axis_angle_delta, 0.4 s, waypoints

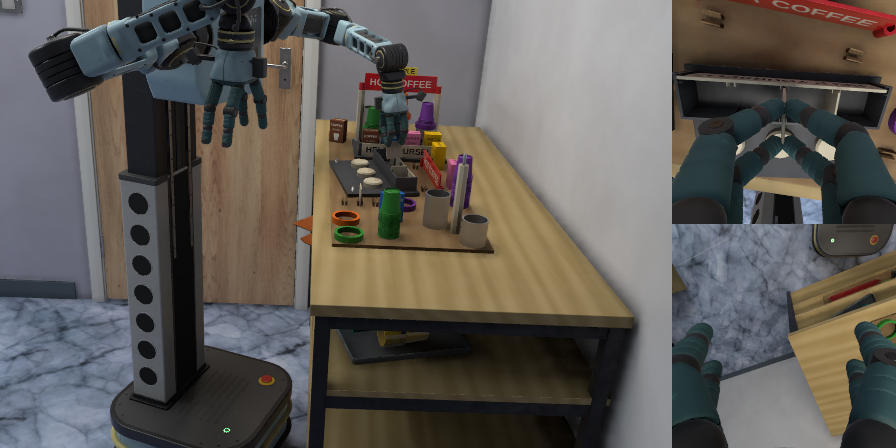R 319 -411 308, 0 0 -100, 0 100 0, 112, tips 19 -66 131, 19 66 131, -19 66 131, -19 -66 131. L 405 324 119, 11 5 -99, 56 -83 1, 0, tips 19 7 130, 19 -7 131, -19 -8 130, -19 6 131. Base. Camera 857 -1428 619, -30 87 -39, 94 35 6

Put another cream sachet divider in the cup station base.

right position: 0.0 0.0 0.0; thumb: 0.0 0.0 0.0; index: 0.0 0.0 0.0; middle: 0.0 0.0 0.0; ring: 0.0 0.0 0.0
left position: -0.1 -0.1 -1.1; rotation: -0.41 -0.42 0.81 0.1; gripper: 0.1; thumb: 0.0 -0.9 -0.4; index: 0.0 1.4 -0.7; middle: 0.0 1.5 -0.8; ring: 0.0 -1.5 -0.8
base: 0.0 0.0 0.0
